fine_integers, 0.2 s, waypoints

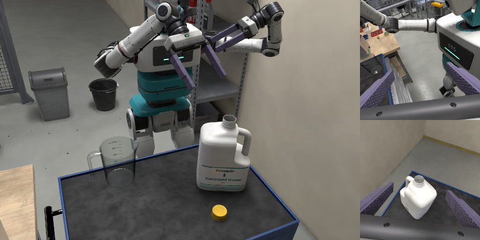R 642 -91 358, 75 24 -62, 31 -95 1, 128. L 335 113 345, -25 -82 -51, -94 34 -9, 128. Camera 1402 -528 791, -75 35 -56, 39 92 4
64249,-9116,35776,-26767,-4300,-13075,12800,33456,11338,34476,12273,-18507,7975,12800

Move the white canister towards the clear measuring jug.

64722,-8871,35127,-26724,-4270,-13091,8800,33462,11327,34475,12270,-18508,7979,12800
